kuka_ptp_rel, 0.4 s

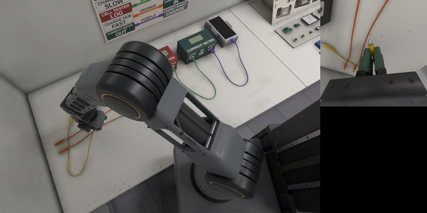R joints 28 40 105 0 35 85, 457 -215 79, 0 0 -100, -92 39 0, 8. Torso joints 519. Base. Camera 230 64 793, -2 -43 -90, -100 7 -1

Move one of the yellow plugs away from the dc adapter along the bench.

PTP_REL {A1 -3.91, A2 -5.82, A3 13.57, A4 -0.19, A5 -7.39, A6 25.11}
GRIP(0.0)
